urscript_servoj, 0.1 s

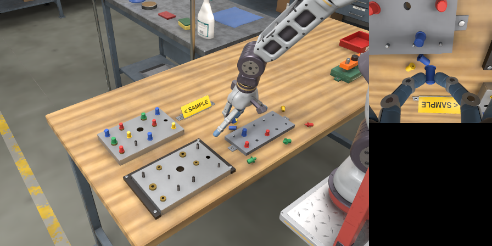R joints -20 9 134 -16 28 -55, 683 112 74, 21 -6 -98, 3 100 -5, 126, tips 18 -104 128, 18 105 127, -18 12 147, -18 -14 147. Torso joints 383. Camera 72 761 757, 64 -46 -62, -59 -80 -2
servoj([-0.3547, 0.1525, 2.3453, -0.2730, 0.4811, -0.9624])
rq_move(0)
set_thumb([0.018, -0.104, 0.128])
set_index([0.018, 0.105, 0.127])
set_middle([-0.018, 0.012, 0.147])
set_ring([-0.018, -0.014, 0.147])
set_torso([0.383])

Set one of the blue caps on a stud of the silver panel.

servoj([-0.4440, 0.1207, 2.4086, -0.4994, 0.4103, -0.9263])
set_thumb([0.018, -0.103, 0.128])
set_index([0.018, 0.106, 0.126])
set_middle([-0.018, 0.006, 0.145])
set_ring([-0.018, -0.008, 0.145])
